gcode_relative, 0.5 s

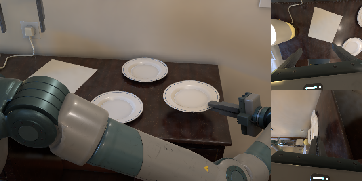R 536 -640 74, 62 74 -28, -18 -22 -96, 4. L 669 42 266, 0 0 -100, 12 -99 0, 128. Camera -410 -477 778, 82 9 -57, 11 -99 0

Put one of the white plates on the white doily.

T1 G91 G1 X19.8 Y49.5 Z4.5 A-0.2 B-0.1 C2.8 S0.7
